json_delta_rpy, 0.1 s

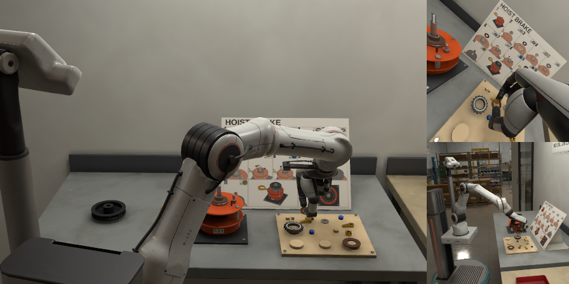R 674 -253 896, 1 0 -100, 94 34 1, 11, tips 24 43 155, 25 87 157, 9 64 89, -15 60 80, -31 60 72. Base. Camera -734 -374 1648, 90 26 -36, 27 -96 0

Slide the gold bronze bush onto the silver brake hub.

{"arm": {"position": {"x": -3.8, "y": 20.8, "z": 11.0}, "rotation": {"roll": 0.0, "pitch": 0.1, "yaw": 0.2}, "grip": 0.00}}
